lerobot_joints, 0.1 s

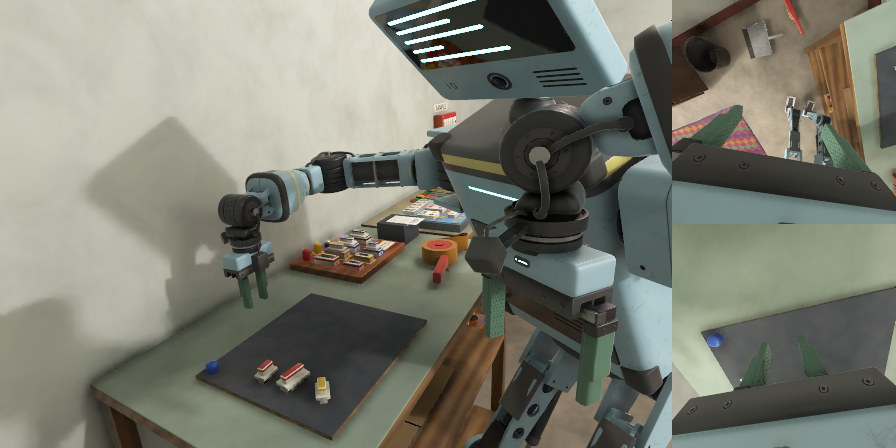R joints 110 54 -89 90 -92 87 -90, 541 -349 106, -1 0 -100, -81 -58 1, 38. L joints 8 133 32 133 126 -69 55, 345 259 267, 0 0 -100, 0 -100 0, 110. Torso joints 419. Base. Camera 645 541 539, -32 -90 -30, -93 36 -9
{"right_j1.pos": 110.3, "right_j2.pos": 54.4, "right_j3.pos": -89.2, "right_j4.pos": 90.3, "right_j5.pos": -92.3, "right_j6.pos": 87.2, "right_j7.pos": -89.9, "right_grip.pos": 35, "left_j1.pos": 7.6, "left_j2.pos": 132.8, "left_j3.pos": 32.0, "left_j4.pos": 133.2, "left_j5.pos": 125.8, "left_j6.pos": -68.7, "left_j7.pos": 55.2, "left_grip.pos": 100, "t1.pos": 418.8, "forward.pos": 0.0, "left.pos": 0.0, "turn_left.pos": 0.0}

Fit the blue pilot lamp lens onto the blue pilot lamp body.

{"right_j1.pos": 111.5, "right_j2.pos": 44.6, "right_j3.pos": -90.3, "right_j4.pos": 78.5, "right_j5.pos": -91.8, "right_j6.pos": 86.6, "right_j7.pos": -91.9, "right_grip.pos": 35, "left_j1.pos": 7.6, "left_j2.pos": 132.7, "left_j3.pos": 31.9, "left_j4.pos": 133.2, "left_j5.pos": 125.8, "left_j6.pos": -68.7, "left_j7.pos": 55.2, "left_grip.pos": 100, "t1.pos": 418.9, "forward.pos": -0.2, "left.pos": -0.1, "turn_left.pos": 0.0}
